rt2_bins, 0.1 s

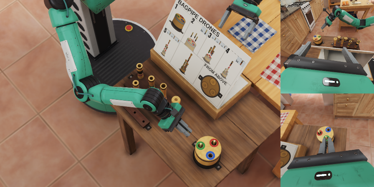R 828 -230 208, 73 21 -65, 28 -96 0, 7. L 692 154 380, 18 -89 -42, -96 -8 -25, 110. Camera 1273 -771 1952, -36 27 -89, 68 74 -5

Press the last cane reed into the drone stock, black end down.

0 146 132 126 128 128 128 255 128 128 128 128 128 128 0
